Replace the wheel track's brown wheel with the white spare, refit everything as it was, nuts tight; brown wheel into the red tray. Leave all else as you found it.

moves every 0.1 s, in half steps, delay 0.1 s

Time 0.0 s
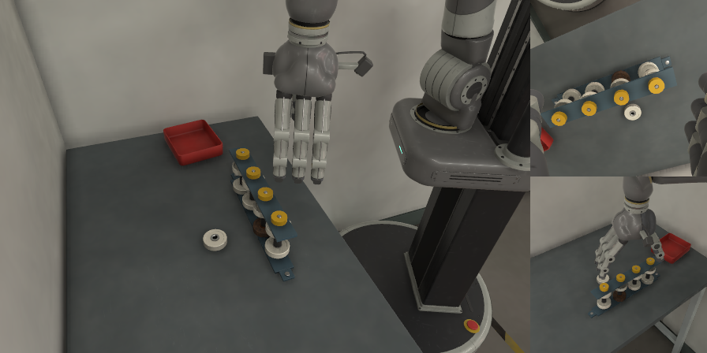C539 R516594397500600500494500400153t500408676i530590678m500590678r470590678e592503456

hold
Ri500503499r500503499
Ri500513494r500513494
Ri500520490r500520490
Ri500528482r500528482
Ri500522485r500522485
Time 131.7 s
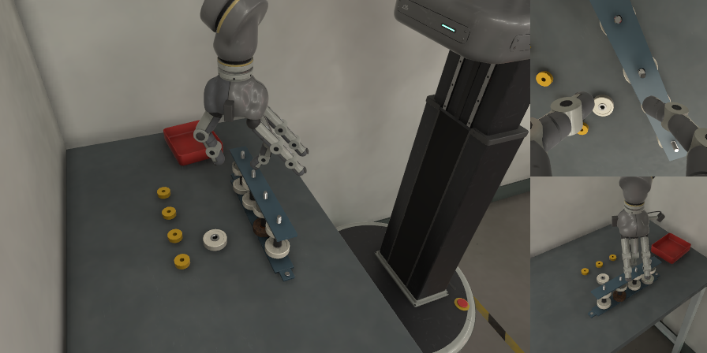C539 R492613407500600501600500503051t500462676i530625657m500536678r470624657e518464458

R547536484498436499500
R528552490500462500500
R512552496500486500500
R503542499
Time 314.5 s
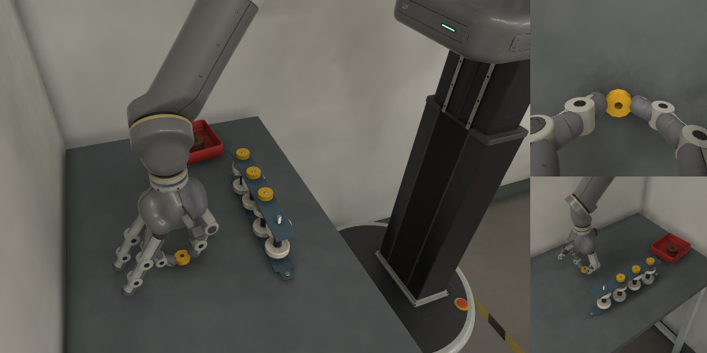C539 R464641374500600500418500443023t500476675i530608670m500522677r470608670e520496404

R546450507500420500500r500494504
R552454509500406500500i500499500r500493503
R555458508501402498500
R555462508503402499500i500499501r500498501
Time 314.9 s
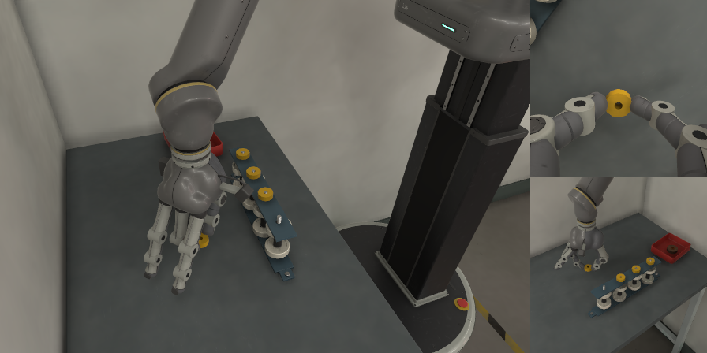C539 R476631375500600499473499404023t500476675i530607671m500522677r470598675e522482411

R555464508502402501500i500495503r500496502
R557464509501402498500
R555464508501404498500i500498501r500497501
R555466508501404498500i500499501r500498500e511460527
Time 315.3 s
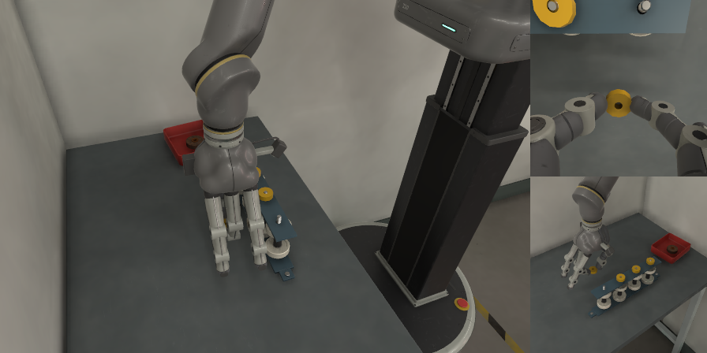C539 R488623377499600500547500412023t500476675i530603673m500522677r470595676e524471418

R555466508501402498500i500499501e513460528
R555466508501402498500i500499500
R554468510500404500500i500503498
R552474509500406500500i500503498
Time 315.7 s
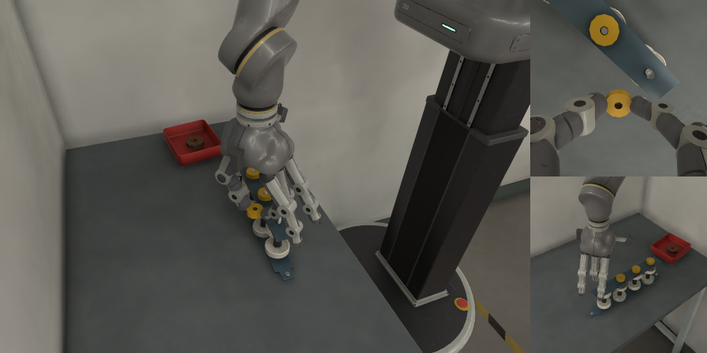C539 R500615379499600500595500469023t500476675i530603673m500522677r470594676e527462424

R547490505501418498500i500499500
R535506505501436498500i500498501
R521520502501462498500
R509526501i500497501
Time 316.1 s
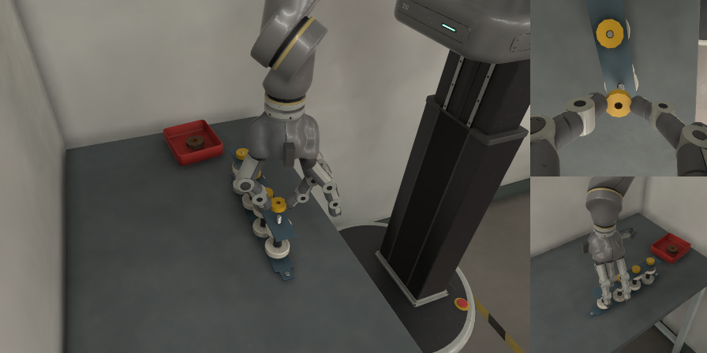C539 R508616380500600500598500518023t500476675i530603673m500522677r470594676e526461426

R502518501
hold
R500500500500500500500i500496502m500484495
Ri500495502
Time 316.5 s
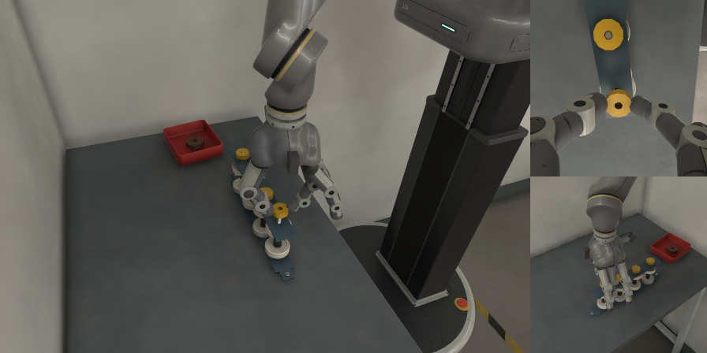C539 R508618380500600500598500518023t500476675i530599674m500522677r470594676e525463425

hold
R500504500
R500506500
R500508500
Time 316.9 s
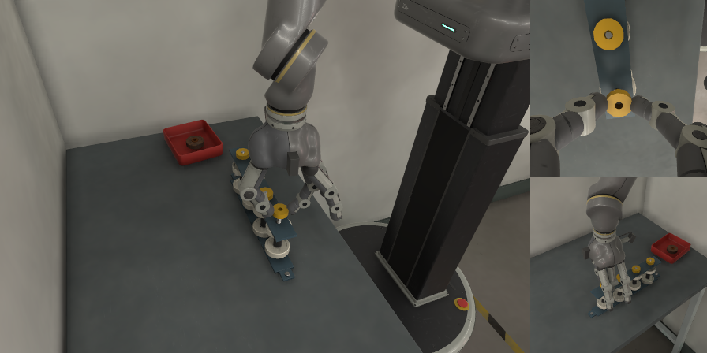C539 R508619380500600500598500518023t500476675i530595676m500522678r470594676e525464425

R500510500
R500510500
R500508500
R499508502
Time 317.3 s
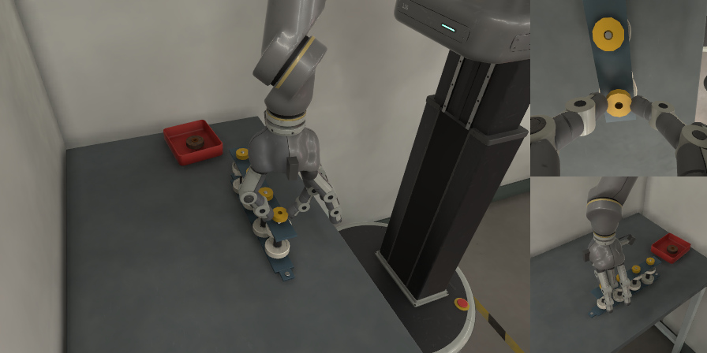C539 R508621380500600500598500518023t500476675i530595676m500522678r470594676e525465424

R499510502
hold
hold
hold
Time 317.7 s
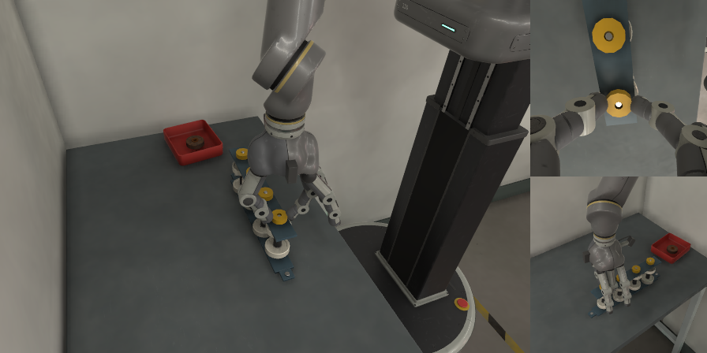C539 R508622380500600500598500518023t500476675i530595676m500522678r470594676e524466423

R500502500500514500500
R500502500500534500500
R502502501499558502500
R502502501499576502500
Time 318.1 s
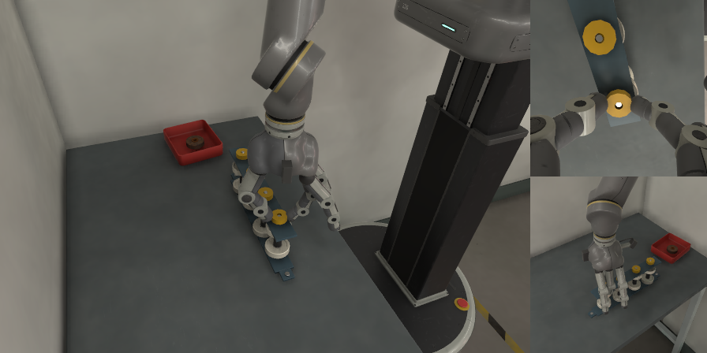C539 R508622380500600500600500493023t500476675i530595676m500522678r470594676e526465421

R502502501500590500500
R502502501501600498500
R500502500500604500500
R500502500500604500500
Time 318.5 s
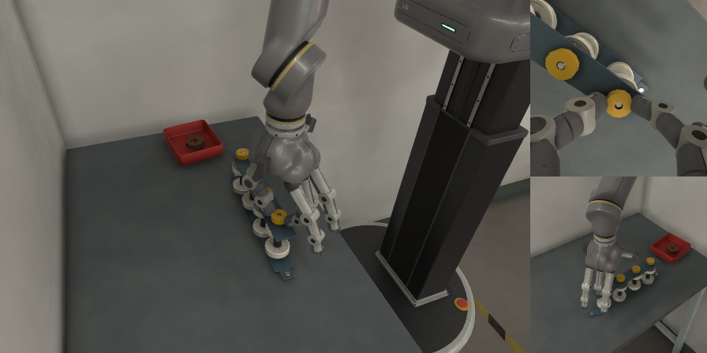C539 R508622380500600500570500428023t500476675i530595676m500522678r470594676e530464416

R502502501500602500500
R500502500500602500500
R500502500500602500500
R501502498500602500500e529500464
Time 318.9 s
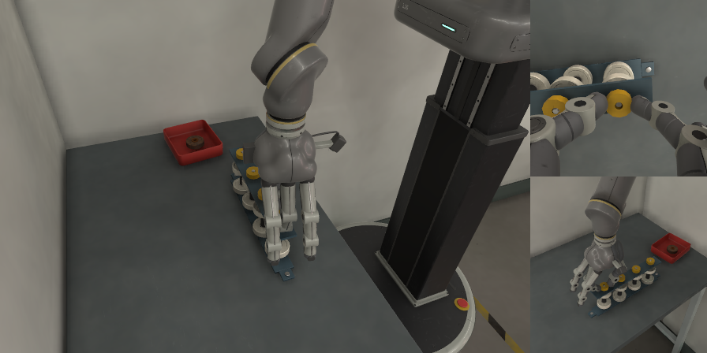C539 R508622380500600499499499400023t500476675i530595676m500522678r470594676e535463410

R500502500500604500500
R500502500500604500500
R500502500501602498500
R500502500501602498500
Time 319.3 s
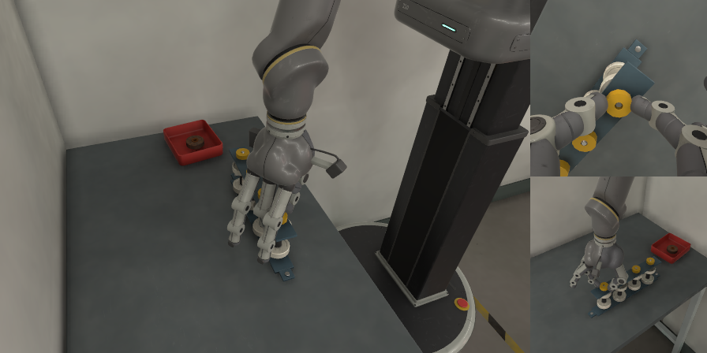C539 R508622380500600500429500430023t500476675i530595676m500522678r470594676e541463403

R500502500500602500500
R500502500500602500500
R500502500500602500500
R500502500500602500500
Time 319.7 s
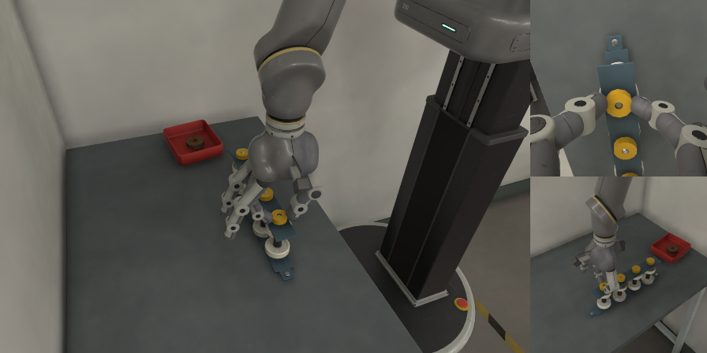C539 R508622379500600499400500491023t500476675i530595676m500522678r470594676e545463398

R500502500500604500500
R500502500500604500500
R500502500501602498500
R500502500501602498500
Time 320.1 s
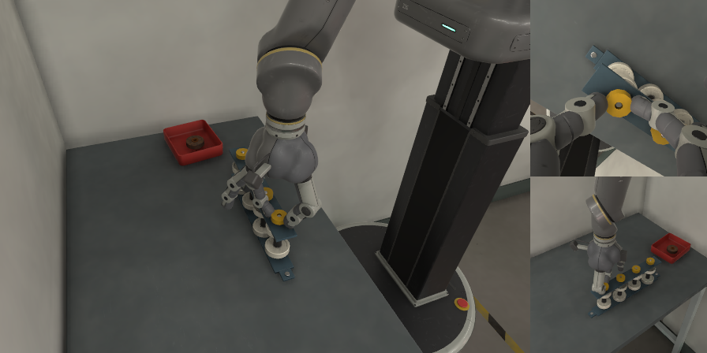C539 R508622379500600500430500571023t500476675i530595676m500522678r470594676e554466389

R500502500500602500500
R500502500500602500500
R500502500500602500500e546528461
R500502500500602500500
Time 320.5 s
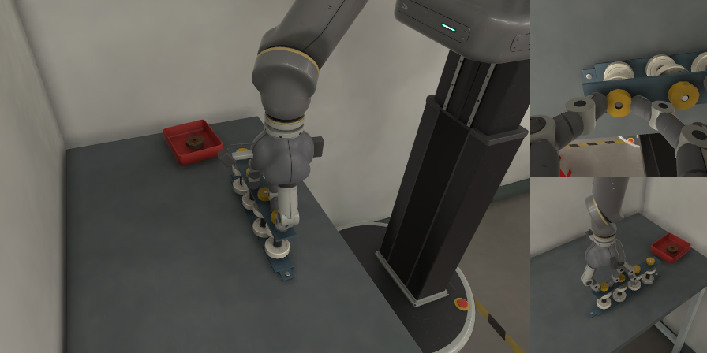C539 R508622380500600500500500600023t500476675i530595676m500522678r470594676e563471381

R502502501502604501500
R502502501500604500500
R502502501500602500500
R502502501500598500500
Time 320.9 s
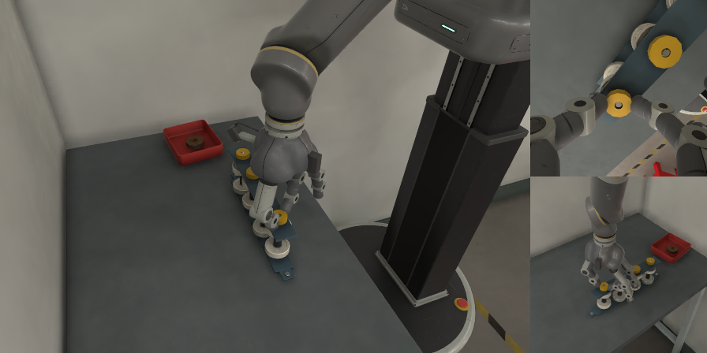C539 R508622380500600500571500570022t500476675i530595676m500522678r470594676e572478375

R500502500500580500500
R500502500500558500500
R500502500500532500500
hold
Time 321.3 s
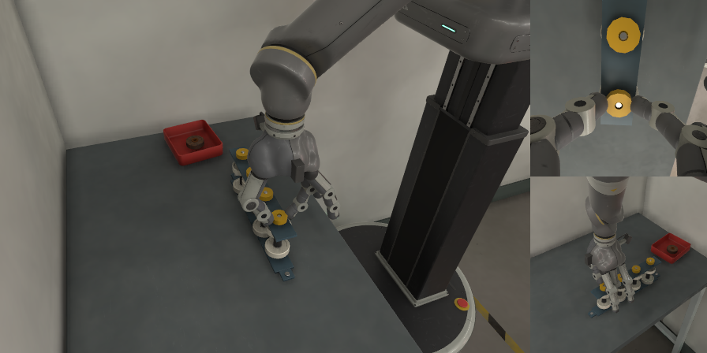C539 R508622380500600500594500533023t500476675i530595676m500522678r470594676e575482372

hold
R503500499t500508498m500487496
Rt500503499m500496499
R503500499t500499500m500501500
R503500499500496500500t500498500m500502500
R503500499500476500500t500497500m500504500
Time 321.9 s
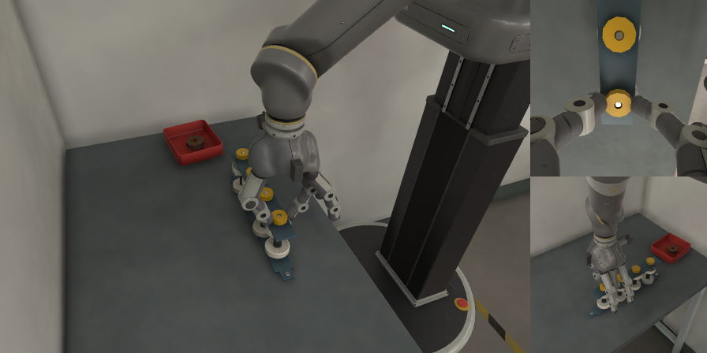C539 R508622380500600500595500532025t500474676i530595676m500523678r470594676e576482371

R502500501500452500500t500496500m500505500
R499500502500426500500t500495500i500514493m500505500r500514493
R499498502500404500500t500496500i500520489r500520489
R499498502500394500500i500522486
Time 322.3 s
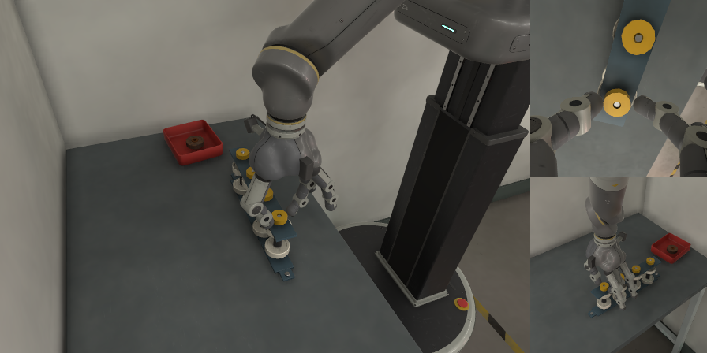C539 R508622380500600500571500570035t500470676i530601673m500528678r470600673e571477375

R499500502500392500500t500499500i500516489r500518488
R498500499500392500500i500512491
R498498499500394500500i500507494r500509493
R499498502498394499500i500503497
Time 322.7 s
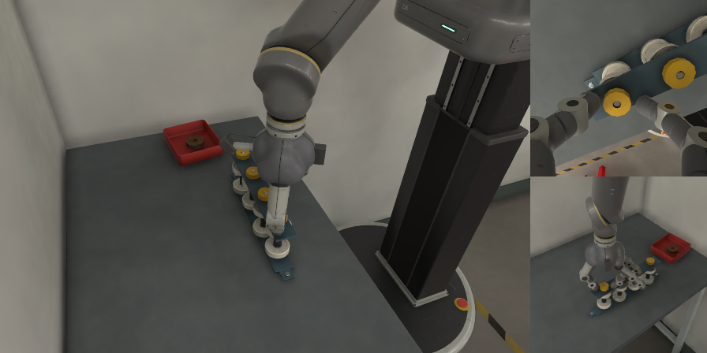C539 R508622380500600500496500600037t500468676i530622659m500529678r470622660e562470383

R500500500498394499500i500501499r500502498
R498500499500394500500
R500500500500394500500r500503497
R500498500500392500500i500504496
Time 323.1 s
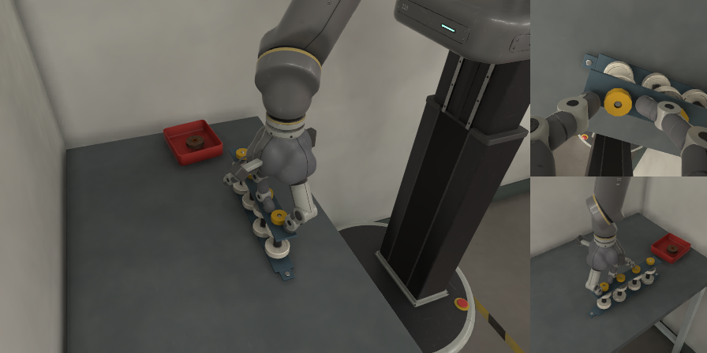C539 R508622380500600500423500564037t500468676i530622660m500529678r470622659e553466391

R499500502500394500500
R500500500500394500500
R501500498500394500500i500504496
R500500500501396498500i500503497
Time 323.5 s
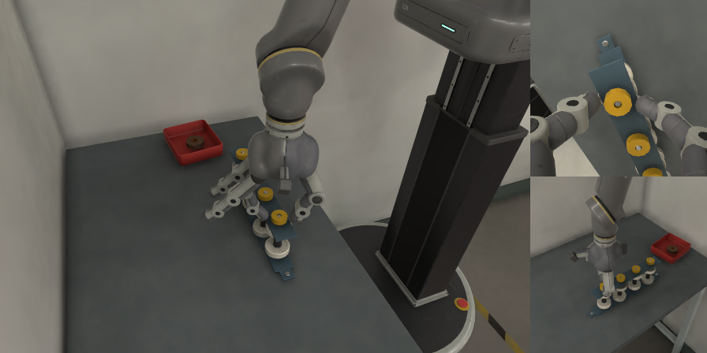C539 R508622379499600500401499486037t500468676i530621660m500529678r470622659e546463398

R500500500501394498500
R500500500500394500500
R500500500500394500500e476498525
R502498501500394500500i500503497
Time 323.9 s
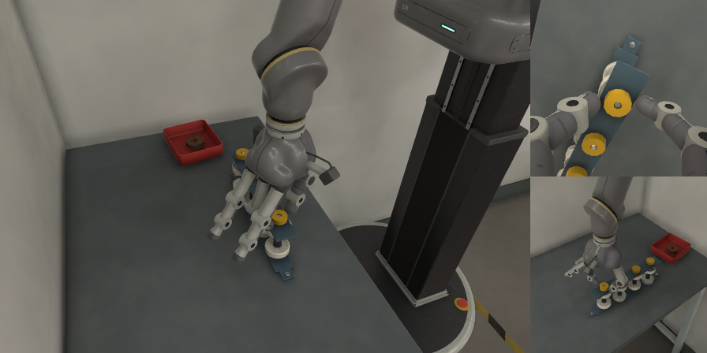C539 R508622379500600500435500424037t500468676i530621661m500529678r470622659e541463403

R502500501500394500500
R500500500500394500500
R500500500501394498500i500503497
R502500501501394498500
